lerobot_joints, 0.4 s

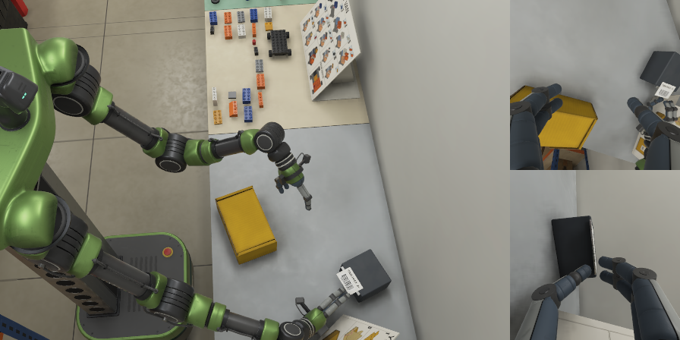R joints 20 33 48 48 -57 -73, 802 -284 875, 82 58 0, 0 0 100, 11, tips 0 -14 145, 12 14 146, -12 14 146. L joints -11 31 91 34 -77 145, 685 15 977, 14 -22 -97, 59 -76 26, 95, tips 0 56 145, 12 -55 146, -12 -55 147. Torso joints 590. Base. Camera 544 -686 2419, 1 49 -87, 100 -7 -3
{"right_j1.pos": 19.6, "right_j2.pos": 33.3, "right_j3.pos": 47.7, "right_j4.pos": 48.0, "right_j5.pos": -57.3, "right_j6.pos": -73.2, "right_grip.pos": 8, "right_thumb_x.pos": 0.0, "right_thumb_y.pos": -14.0, "right_thumb_z.pos": 144.8, "right_index_x.pos": 11.5, "right_index_y.pos": 13.6, "right_index_z.pos": 146.1, "right_middle_x.pos": -11.5, "right_middle_y.pos": 13.8, "right_middle_z.pos": 146.0, "left_j1.pos": -11.1, "left_j2.pos": 31.0, "left_j3.pos": 90.5, "left_j4.pos": 34.3, "left_j5.pos": -77.1, "left_j6.pos": 145.3, "left_grip.pos": 75, "left_thumb_x.pos": 0.0, "left_thumb_y.pos": 56.4, "left_thumb_z.pos": 145.1, "left_index_x.pos": 11.5, "left_index_y.pos": -55.4, "left_index_z.pos": 146.3, "left_middle_x.pos": -11.5, "left_middle_y.pos": -55.0, "left_middle_z.pos": 146.8, "t1.pos": 589.6, "forward.pos": 0.0, "left.pos": 0.0, "turn_left.pos": 0.0}

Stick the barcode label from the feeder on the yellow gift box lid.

{"right_j1.pos": 18.3, "right_j2.pos": 36.0, "right_j3.pos": 42.9, "right_j4.pos": 48.7, "right_j5.pos": -55.0, "right_j6.pos": -74.0, "right_grip.pos": 8, "right_thumb_x.pos": 0.0, "right_thumb_y.pos": -14.4, "right_thumb_z.pos": 145.7, "right_index_x.pos": 11.5, "right_index_y.pos": 13.4, "right_index_z.pos": 147.0, "right_middle_x.pos": -11.5, "right_middle_y.pos": 13.4, "right_middle_z.pos": 146.9, "left_j1.pos": -11.1, "left_j2.pos": 31.0, "left_j3.pos": 90.4, "left_j4.pos": 34.3, "left_j5.pos": -77.2, "left_j6.pos": 145.4, "left_grip.pos": 75, "left_thumb_x.pos": 0.0, "left_thumb_y.pos": 56.2, "left_thumb_z.pos": 145.1, "left_index_x.pos": 11.5, "left_index_y.pos": -55.8, "left_index_z.pos": 146.3, "left_middle_x.pos": -11.5, "left_middle_y.pos": -55.0, "left_middle_z.pos": 146.5, "t1.pos": 589.6, "forward.pos": 0.1, "left.pos": 0.0, "turn_left.pos": 0.0}
